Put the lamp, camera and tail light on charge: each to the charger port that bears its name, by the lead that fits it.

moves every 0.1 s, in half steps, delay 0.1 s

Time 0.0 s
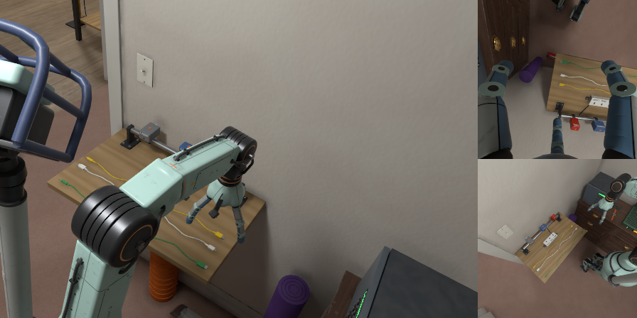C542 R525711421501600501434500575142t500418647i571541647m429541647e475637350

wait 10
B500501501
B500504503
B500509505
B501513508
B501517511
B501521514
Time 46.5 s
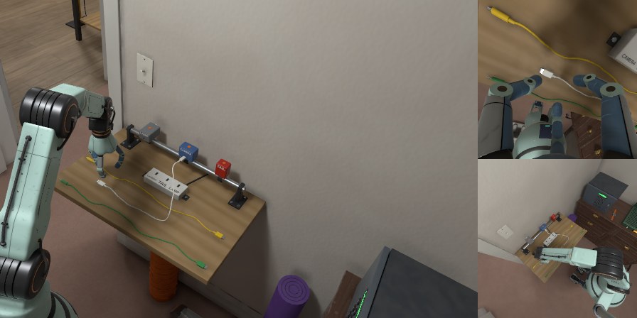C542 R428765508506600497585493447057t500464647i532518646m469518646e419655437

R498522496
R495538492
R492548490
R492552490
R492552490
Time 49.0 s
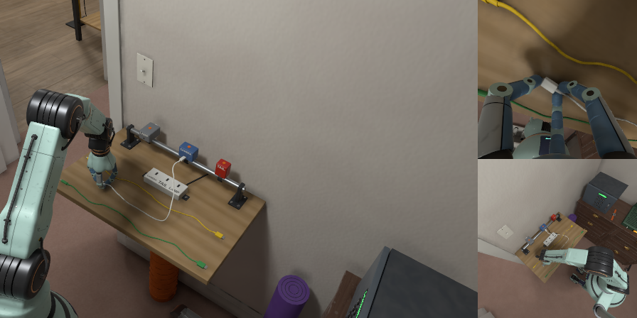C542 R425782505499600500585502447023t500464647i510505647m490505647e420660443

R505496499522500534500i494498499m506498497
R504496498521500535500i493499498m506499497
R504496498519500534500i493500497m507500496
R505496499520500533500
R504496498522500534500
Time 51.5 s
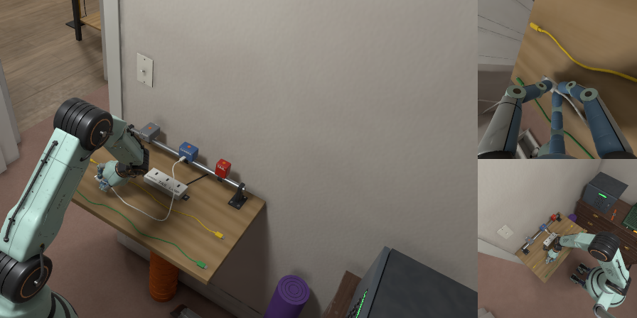C542 R426779505448579532567562458010t500483647i509505648m489506647e437660438

Rt500502499i496498498m503499499
Rt500504497i491495495m508496496
Rt500505497i489494494m510495495
hold
Ri490495495
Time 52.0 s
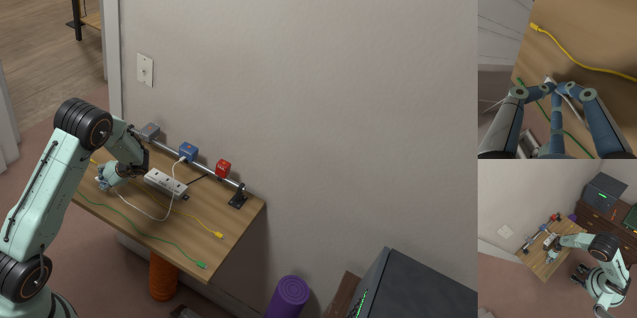C542 R426779505448579532567562458005t500488645i507503647m490504647e437660438

hold
hold
R500496500t500505498i489495494m511496495
R500490500i488494493m512495494
R500480500501498498500
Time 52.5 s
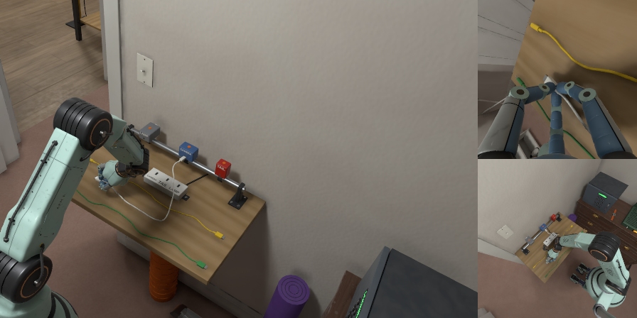C542 R426779505448579532567562458004t500488645i507503647m490503647e437660437

R502468501504494498500t500505498
R503458502512484495500
R508458502519472491500
R510464506528458484500
R512470507535448479500
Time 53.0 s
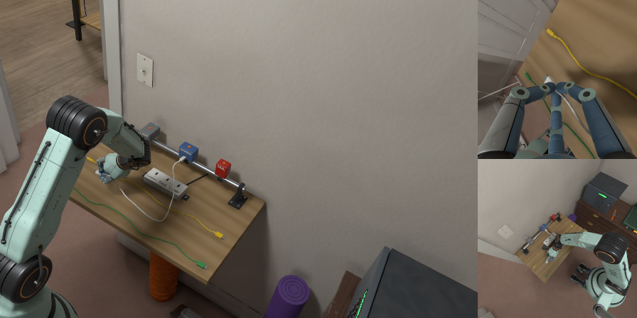C542 R427769505447578533576561477004t500488645i507502647m490503647e436656433

R512472507541442478500
R515476506542440476500
R515476506542440476500
R515476506542440476500
R513476505542440476500
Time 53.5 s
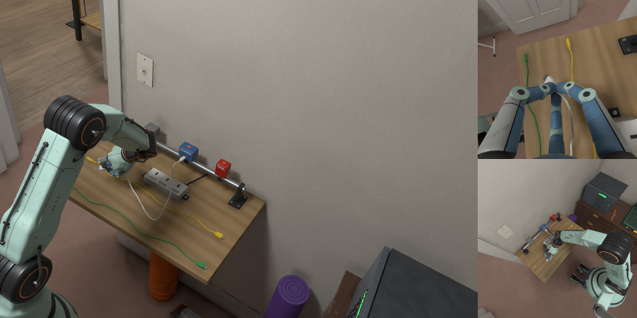C542 R431762507447578533582538543004t500488645i507502647m490503647e435654430

R515474506542440476500
R515476506542440476500
R513476505542440476500
R514476508542440476500
R515476506540440475500
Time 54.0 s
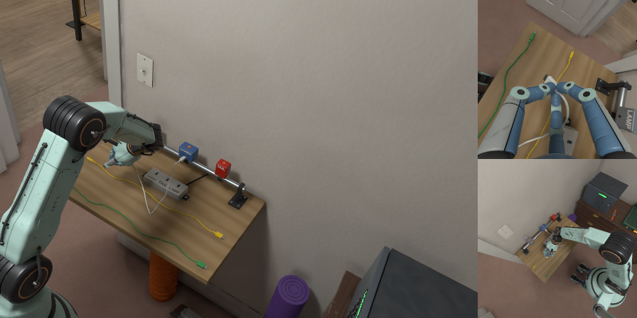C542 R435755508446577533547495588004t500488645i507502647m490503647e436653428

R513478505539444477500
R511478504538446478500
R511476504539444477500
R512474503540442475500
R512474500540442475500
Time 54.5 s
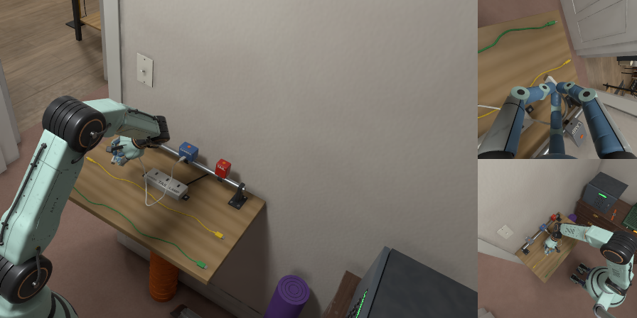C542 R438749510446578533490456589004t500488645i507502647m490503647e436652427

R513474498539442474500
R517478498538442476500
R522482502535446479500
R534494509526460483500
R550506518519472488500
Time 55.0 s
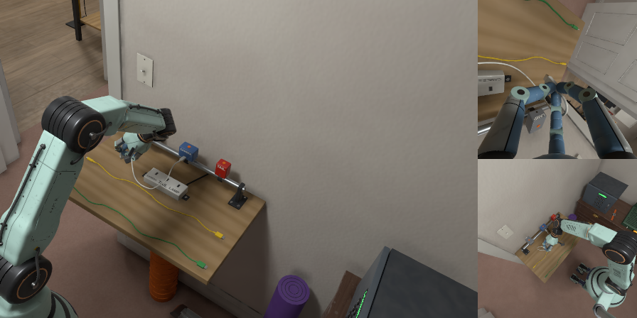C542 R443743510447578532439439550004t500488646i507502647m490503647e436651426

R566518525510484494500
R577528531
R577536531
R567540528
R552544521
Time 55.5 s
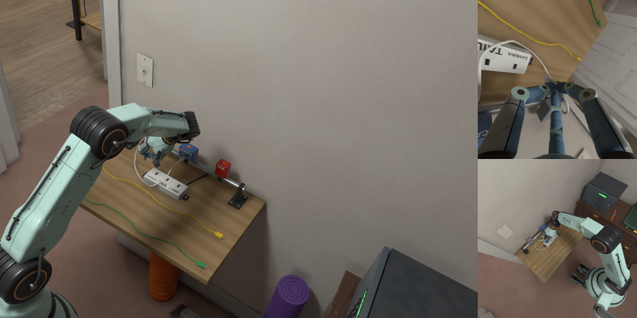C542 R462749517446579531432438540004t500488646i507502647m490503647e447662434

R538546518
R526544515
R518540513
R512532507
R507520504
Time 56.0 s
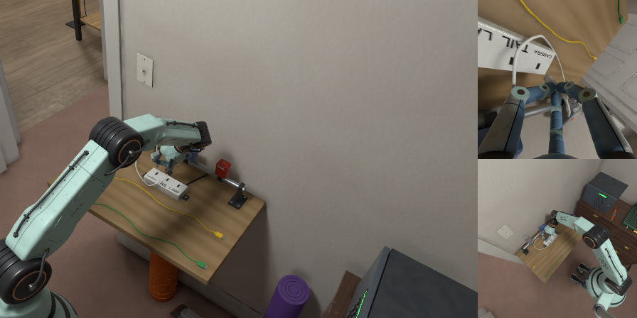C542 R471761522446579531432438540004t500488646i507502647m490503647e455674440

R503508502501500498500
hold
hold
R498510496498492503500
R496522491497486505500
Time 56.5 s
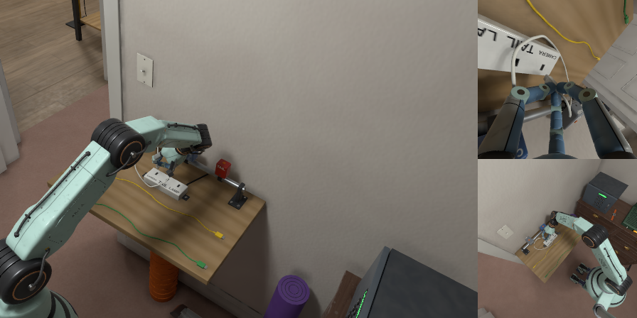C542 R471763522447579531432438540004t500488646i507502647m490503647e456676441

R499522495498490503500
R498516499
R498510499
R500508500
R500508500
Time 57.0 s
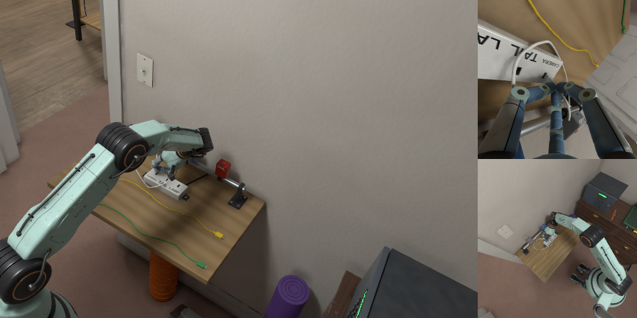C542 R471767521443578526431438536004t500488646i507502647m490503647e458680443

R500508500
R500508500
R500508500
hold
hold
R500510500
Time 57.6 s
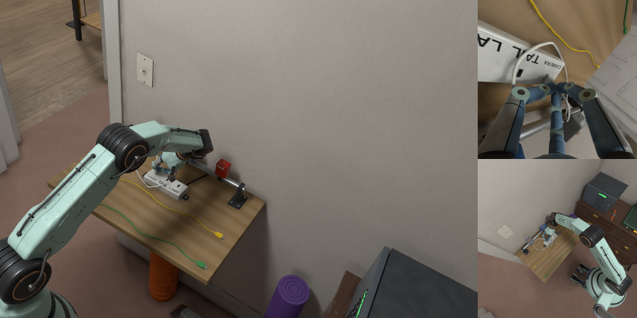C542 R471769521443578526431438536004t500489645i507503647m490503647e458681444

R500514500
R500516500
R499516502
R499518502
R499520502
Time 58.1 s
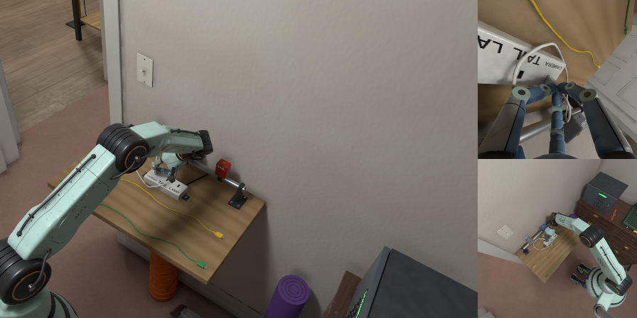C542 R471770521443578527431437536003t500490645i507505647m490505647e458681444

R500520500
hold
hold
hold
R499506502
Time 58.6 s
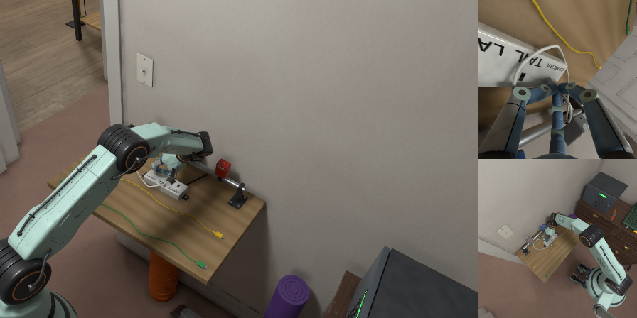C542 R471771520443578527431437536003t500491644i507505647m490506647e459682444

R499500502
R499496502
R499496502
R499496502
hold
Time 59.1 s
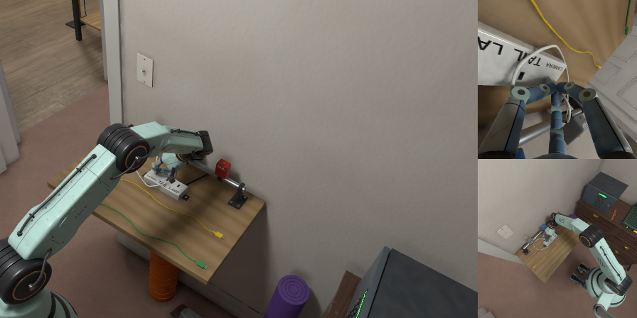C542 R471770520443578526431438536003t500489645i507503647m490503647e458681444

hold
R500500500
Rt500501499i493499496m507499496
Rt500494501i504505499m498504499
R500498500t500490501i511509500m491508500
R500494500t500490501i512509500m491509500
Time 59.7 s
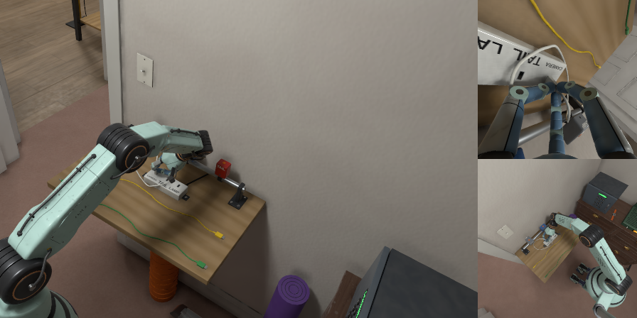C542 R471770521443578526431438536008t500486646i509504646m489504646e458681444

R500492500t500492501m492506501
R503488495i504502500m496502500
R504482489m499500500
R504474481
R506466474
